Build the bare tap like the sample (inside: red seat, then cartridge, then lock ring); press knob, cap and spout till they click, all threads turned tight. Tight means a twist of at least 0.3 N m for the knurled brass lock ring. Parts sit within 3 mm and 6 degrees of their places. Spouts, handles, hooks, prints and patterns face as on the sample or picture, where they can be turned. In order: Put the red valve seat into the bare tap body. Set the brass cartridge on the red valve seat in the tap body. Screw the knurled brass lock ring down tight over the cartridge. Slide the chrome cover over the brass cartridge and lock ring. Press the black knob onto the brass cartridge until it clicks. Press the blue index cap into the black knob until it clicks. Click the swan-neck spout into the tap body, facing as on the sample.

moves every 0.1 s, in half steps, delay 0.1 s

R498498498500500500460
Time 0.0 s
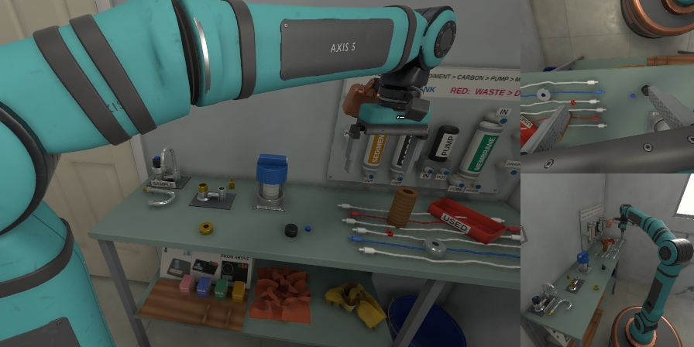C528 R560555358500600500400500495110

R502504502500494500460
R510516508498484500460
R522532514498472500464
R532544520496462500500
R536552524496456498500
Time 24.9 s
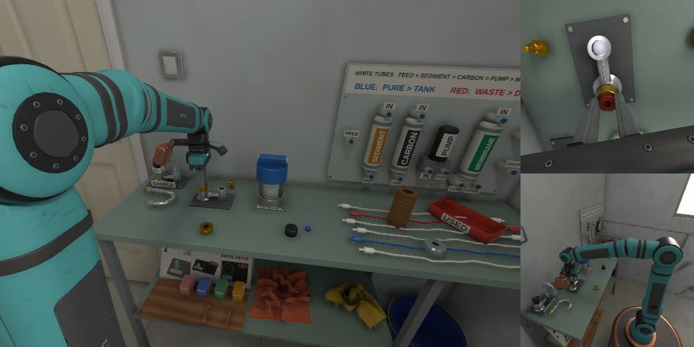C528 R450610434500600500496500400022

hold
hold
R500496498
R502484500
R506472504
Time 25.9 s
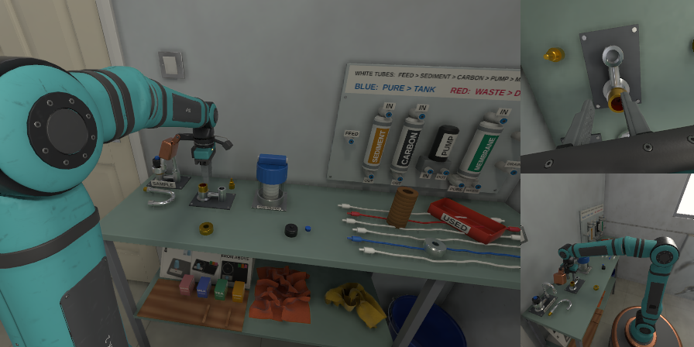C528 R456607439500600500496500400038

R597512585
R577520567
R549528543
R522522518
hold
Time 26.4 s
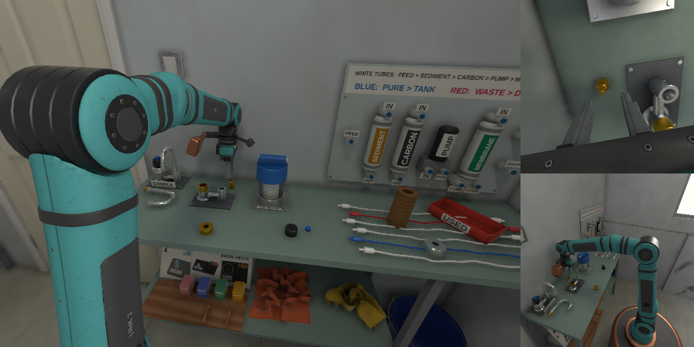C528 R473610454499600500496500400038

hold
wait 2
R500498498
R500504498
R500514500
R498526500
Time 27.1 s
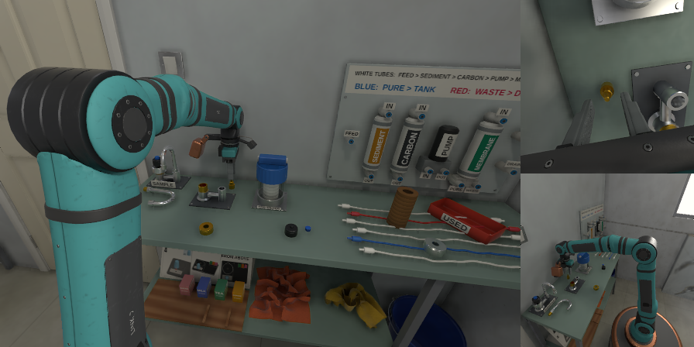C528 R474612455500600500496500400038

R498536500
R498538498500498500500
R498536498
R498526498
hold
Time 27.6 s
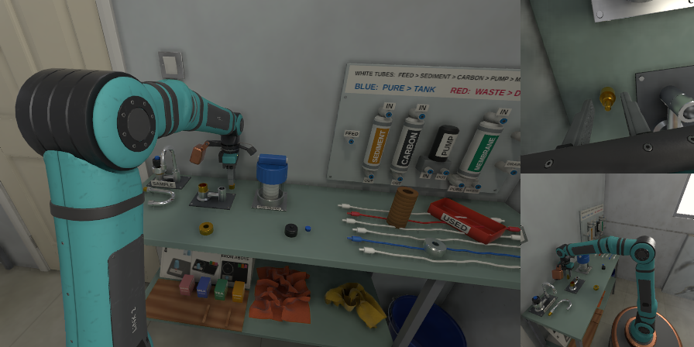C528 R474619455500600500496500400038

hold
hold
R500498498
hold
R500498498500500500462
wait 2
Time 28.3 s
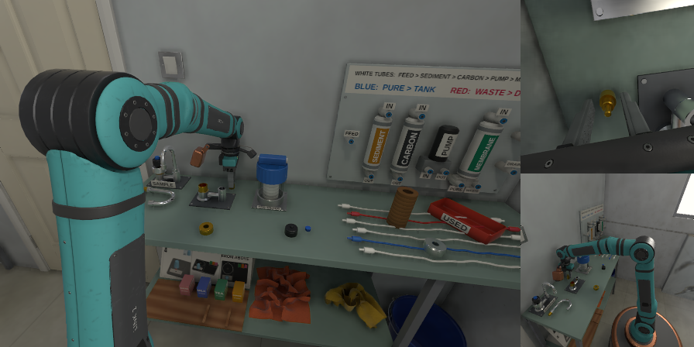C528 R474621455500600500497500400037

hold
R498494498
R498478498
R494458494
R476432478500492500500
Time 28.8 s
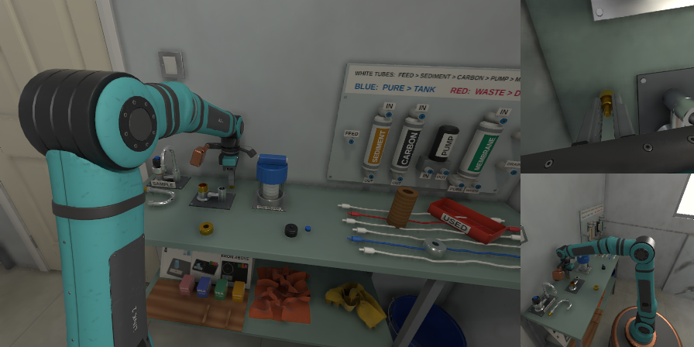C528 R474620455500600500497500400015

R453416457500486500500
R429410437500480500500
R415416425500478500500
R405436417500480500500
R405458415500484500500
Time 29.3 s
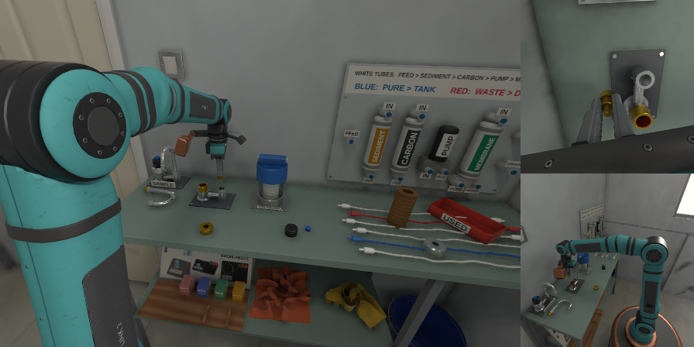C528 R462604445500600500507500400015

R425488431500490500500
R451512453
R476520478
hold
hold
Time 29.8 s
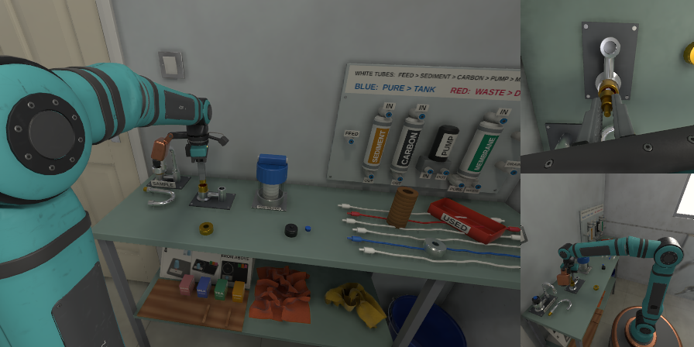C528 R450604434500600500513500401015

R500498496
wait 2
R500500498
R502506498
R502512496
R500518496
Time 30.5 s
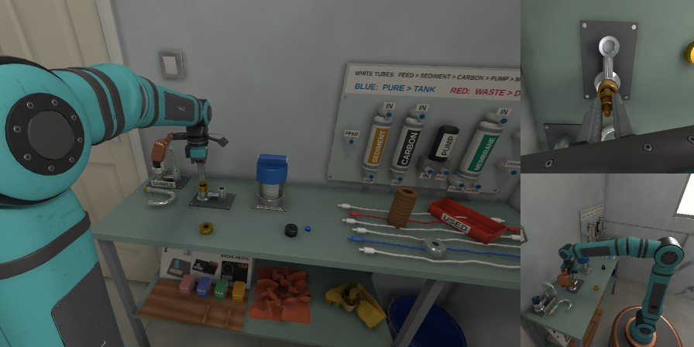C528 R450604434500600500513500401015

R500522498
R500522498
R500518498
hold
hold
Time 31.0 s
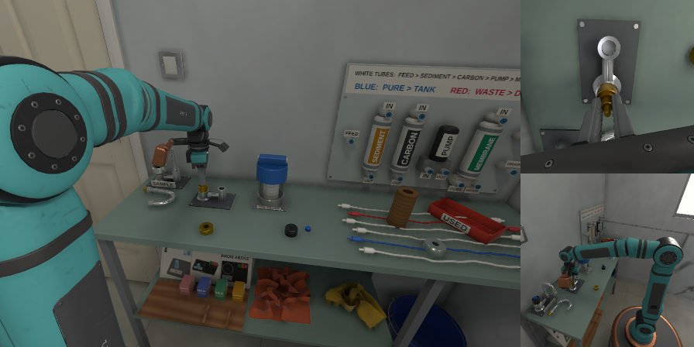C528 R450609434500600500513500401015

hold
hold
R500498498500500500540
R500498498500500500540
R500498498500500500535
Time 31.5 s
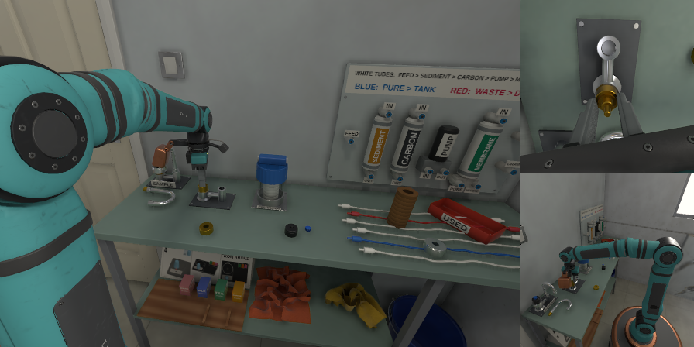C528 R450609434500600500513500401038

hold
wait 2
R500488498
R500472498
R500448486500504500500
R502426466500512500500
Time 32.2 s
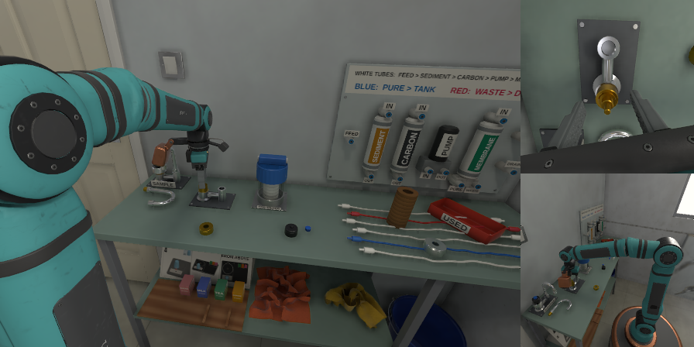C528 R450607434500600500513500401062

R509428436500524500500
R515450408500534500500
R521484388500542500500
R525514382500546500500
R527540382500548500500
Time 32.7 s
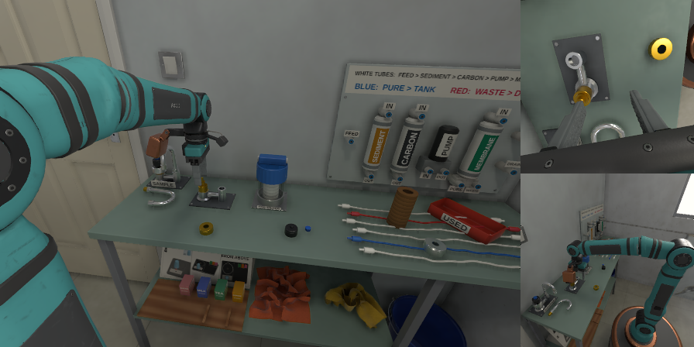C528 R453597421500600500497500400062

R529558384500548500500
R529572388498546500500
R531580394498544500500
R527578414500534500500
R519568442500522500500
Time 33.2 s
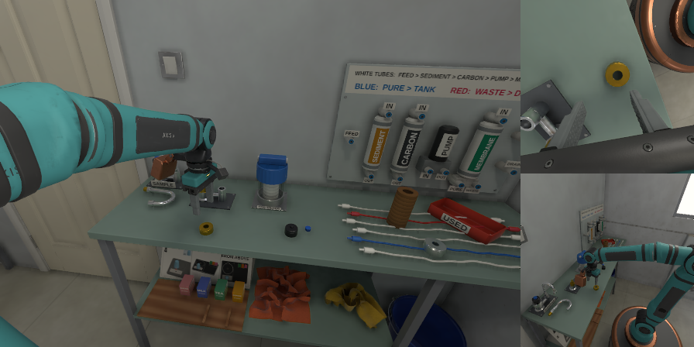C528 R459611396499600500461499408062

R508550470500512498500
hold
R500510496
R500500496500500500500
R500498498
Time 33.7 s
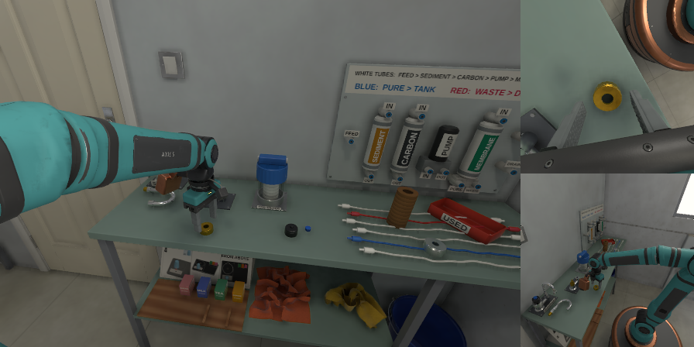C528 R461619391500600500454500411062

hold
R500500500
R500510498
R498522498
R498530498
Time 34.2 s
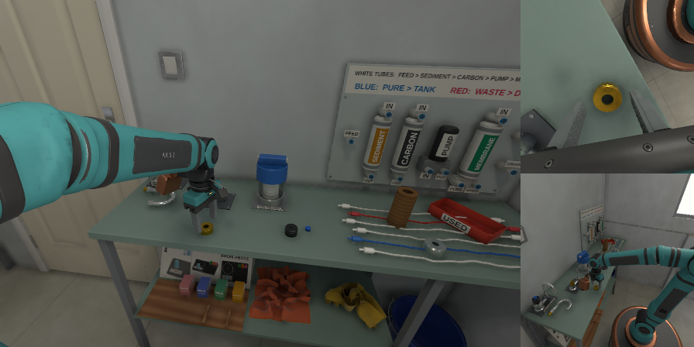C528 R461620391500600500454500411062

R498532500
R500522500
R500512498
hold
hold
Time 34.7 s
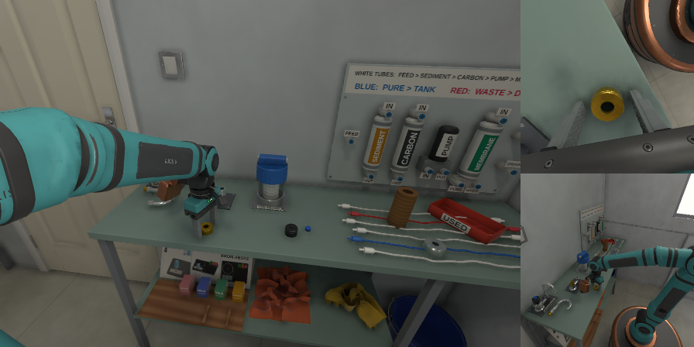C528 R461625391500600499454499411062

hold
R500498498502500500460
R500498498502500500460
R500498498500500500460
R500498500500500500490
R500496500500500500490
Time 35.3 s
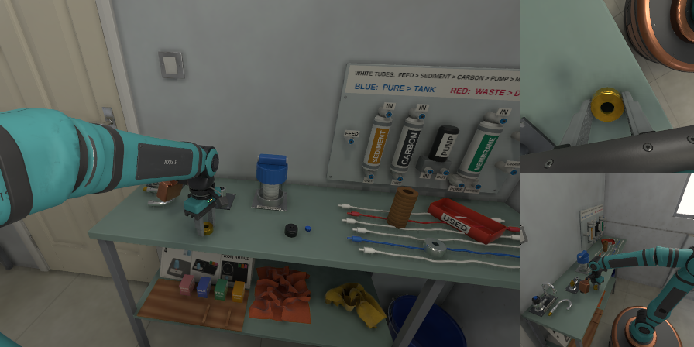C528 R461625391500600500454500411041

R500482500500500500490
R498466502500502500500
R494442522502512502500
R487424546502522502500
R483414572502534502500
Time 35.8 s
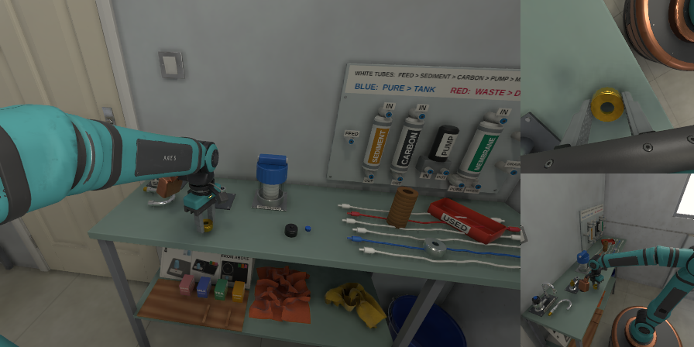C528 R461621392500600500453500412041

R479414588502540502500
R477418598502544502500
R475424602502544502500
R475432606500544502500
R473442610500544500500
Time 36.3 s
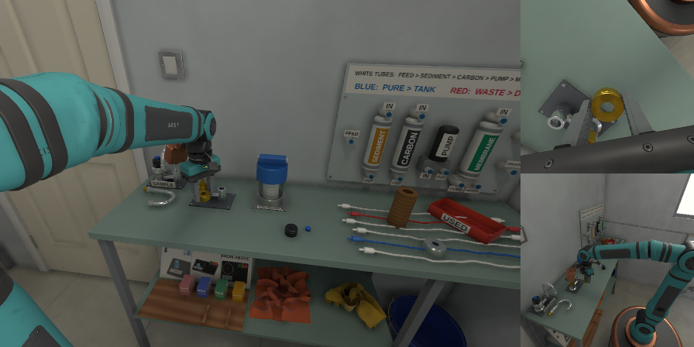C528 R457606407499600501433500426041

R471458612498542498500
R471476608498540498500
R477500582498528498500
R485516550498518498500
R494518520
